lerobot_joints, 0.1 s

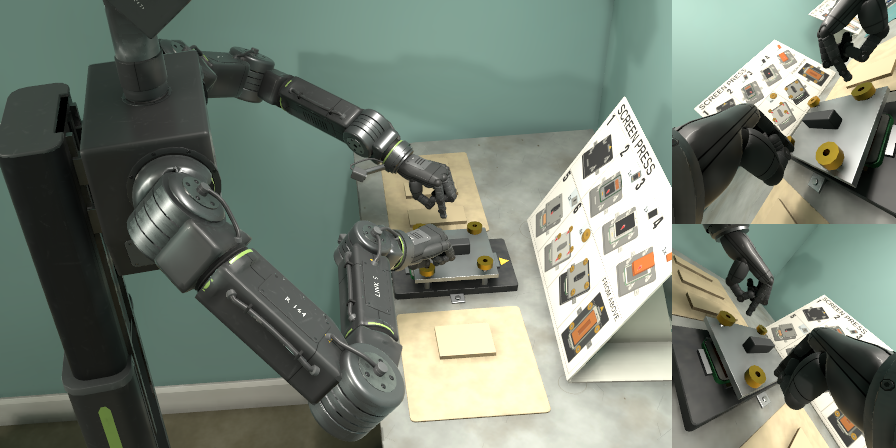R joints 45 40 -80 124 -5 -60 69, 466 -19 79, 38 18 -91, 81 40 42, 0, tips 18 37 67, 14 40 104, 5 36 63, -9 34 56, -19 32 50. L joints 44 56 -68 112 41 -23 23, 518 116 80, 30 -29 -91, -65 63 -42, 0, tips 18 -37 68, 15 -41 105, 5 -36 62, -9 -33 56, -19 -32 50. Torso joints 771. Base. Camera 143 -1103 992, 12 80 -59, 98 -19 -7
{"right_j1.pos": 45.0, "right_j2.pos": 39.9, "right_j3.pos": -79.9, "right_j4.pos": 124.4, "right_j5.pos": -4.9, "right_j6.pos": -60.5, "right_j7.pos": 68.9, "right_grip.pos": 0, "right_thumb_x.pos": 17.5, "right_thumb_y.pos": 37.0, "right_thumb_z.pos": 67.4, "right_index_x.pos": 14.5, "right_index_y.pos": 40.3, "right_index_z.pos": 104.2, "right_middle_x.pos": 4.9, "right_middle_y.pos": 36.3, "right_middle_z.pos": 62.8, "right_ring_x.pos": -8.7, "right_ring_y.pos": 33.6, "right_ring_z.pos": 55.6, "right_little_x.pos": -18.6, "right_little_y.pos": 32.5, "right_little_z.pos": 49.9, "left_j1.pos": 43.7, "left_j2.pos": 56.0, "left_j3.pos": -67.5, "left_j4.pos": 111.8, "left_j5.pos": 40.5, "left_j6.pos": -22.9, "left_j7.pos": 22.9, "left_grip.pos": 0, "left_thumb_x.pos": 17.6, "left_thumb_y.pos": -37.0, "left_thumb_z.pos": 67.5, "left_index_x.pos": 14.9, "left_index_y.pos": -40.7, "left_index_z.pos": 104.8, "left_middle_x.pos": 5.3, "left_middle_y.pos": -36.4, "left_middle_z.pos": 62.4, "left_ring_x.pos": -8.7, "left_ring_y.pos": -33.4, "left_ring_z.pos": 55.9, "left_little_x.pos": -19.0, "left_little_y.pos": -32.3, "left_little_z.pos": 50.3, "t1.pos": 771.4, "forward.pos": 0.0, "left.pos": 0.0, "turn_left.pos": 0.0}

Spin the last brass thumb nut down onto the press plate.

{"right_j1.pos": 49.6, "right_j2.pos": 39.3, "right_j3.pos": -79.0, "right_j4.pos": 115.9, "right_j5.pos": 0.7, "right_j6.pos": -53.2, "right_j7.pos": 67.4, "right_grip.pos": 0, "right_thumb_x.pos": 17.3, "right_thumb_y.pos": 37.0, "right_thumb_z.pos": 67.6, "right_index_x.pos": 14.3, "right_index_y.pos": 40.5, "right_index_z.pos": 104.7, "right_middle_x.pos": 4.9, "right_middle_y.pos": 36.3, "right_middle_z.pos": 62.7, "right_ring_x.pos": -8.7, "right_ring_y.pos": 33.6, "right_ring_z.pos": 55.6, "right_little_x.pos": -18.6, "right_little_y.pos": 32.5, "right_little_z.pos": 49.8, "left_j1.pos": 34.2, "left_j2.pos": 61.6, "left_j3.pos": -62.3, "left_j4.pos": 121.8, "left_j5.pos": 31.0, "left_j6.pos": -24.1, "left_j7.pos": 30.0, "left_grip.pos": 0, "left_thumb_x.pos": 18.0, "left_thumb_y.pos": -37.5, "left_thumb_z.pos": 68.3, "left_index_x.pos": 14.9, "left_index_y.pos": -40.6, "left_index_z.pos": 105.0, "left_middle_x.pos": 5.2, "left_middle_y.pos": -36.4, "left_middle_z.pos": 62.3, "left_ring_x.pos": -8.7, "left_ring_y.pos": -33.6, "left_ring_z.pos": 55.9, "left_little_x.pos": -19.0, "left_little_y.pos": -32.3, "left_little_z.pos": 50.2, "t1.pos": 771.5, "forward.pos": -0.1, "left.pos": -0.1, "turn_left.pos": 0.0}
